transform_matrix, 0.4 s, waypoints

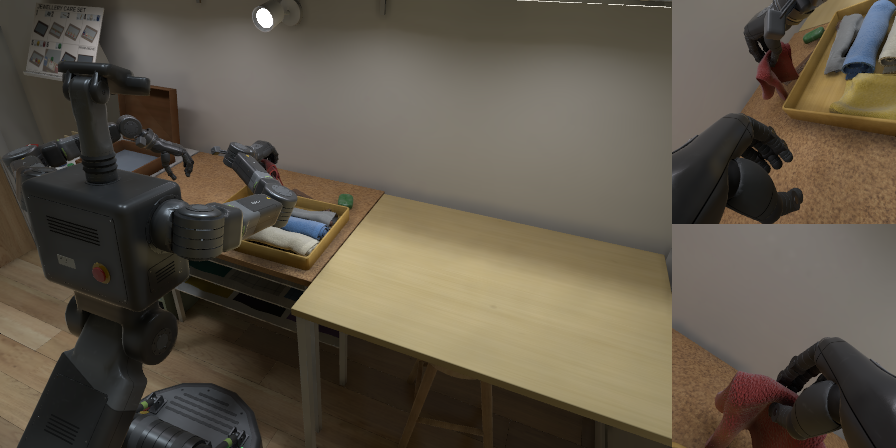R 733 51 894, 53 4 -85, 85 0 53, 8, tips 15 35 124, 21 59 126, 4 58 125, -13 52 122, -27 53 109. L 536 270 895, 3 -10 -99, -75 65 -9, 30, tips 15 -25 125, 21 -69 126, 4 -69 126, -12 -70 122, -27 -72 110. Base. Camera -559 -797 1602, 77 34 -54, 40 -92 -1
right matrix: -0.023 0.846 0.532 0.733 0.999 0.004 0.037 0.051 0.030 0.533 -0.846 0.894; gripper: 0.008; thumb: 0.015 0.035 0.124; index: 0.021 0.059 0.126; middle: 0.004 0.058 0.125; ring: -0.013 0.052 0.122; little: -0.027 0.053 0.109
left matrix: -0.658 -0.753 0.031 0.536 -0.751 0.652 -0.100 0.270 0.055 -0.089 -0.995 0.895; gripper: 0.030; thumb: 0.015 -0.025 0.125; index: 0.021 -0.069 0.126; middle: 0.004 -0.069 0.126; ring: -0.012 -0.070 0.122; little: -0.027 -0.072 0.110
base: 0.000 0.000 0.000

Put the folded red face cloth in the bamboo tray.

right matrix: -0.023 0.847 0.532 0.687 0.999 0.004 0.037 0.052 0.029 0.532 -0.846 0.859; gripper: 0.000; thumb: 0.016 0.049 0.120; index: 0.021 0.049 0.122; middle: 0.004 0.052 0.123; ring: -0.012 0.051 0.122
left matrix: -0.658 -0.753 0.031 0.536 -0.751 0.652 -0.100 0.270 0.055 -0.089 -0.994 0.895; gripper: 0.031; little: -0.027 -0.073 0.109
